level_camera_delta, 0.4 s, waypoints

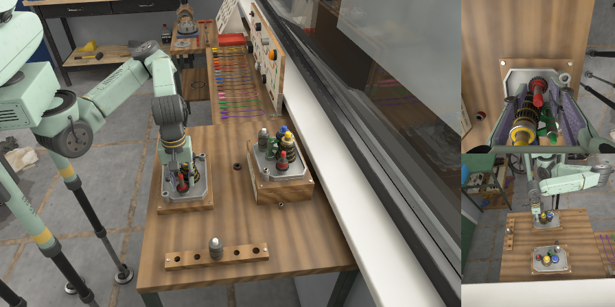R -163 628 621, 0 100 0, -99 0 -10, 41. Base. Camera 708, -2 65 76, 100 3 0

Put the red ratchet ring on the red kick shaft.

R509403503500506500500 B500500500
